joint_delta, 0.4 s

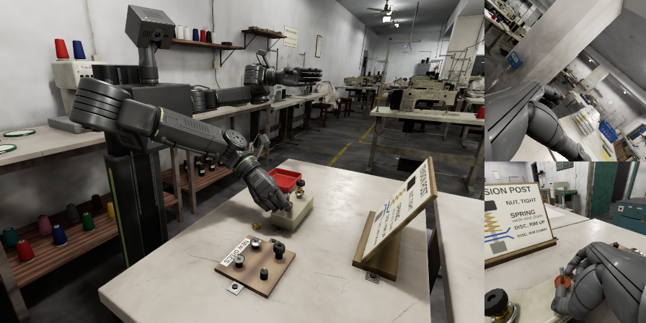R joints 106 33 -121 99 -142 62 -23, 659 -136 46, 55 40 -73, 62 -78 4, 10, tips 14 23 91, 15 54 92, 5 36 59, -8 34 53, -18 33 48. L joints 94 58 -72 128 17 -78 164, 572 190 338, 85 -52 0, -52 -85 -2, 81, tips 13 10 103, 18 -89 104, 3 -90 105, -11 -90 102, -24 -88 86. Torso joints 620. Base. Camera 841 -642 348, -49 80 -34, 85 52 0

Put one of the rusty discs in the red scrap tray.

R500499500499501500500496t500502499i501495498m500500498r500501498l500501498 B500500500
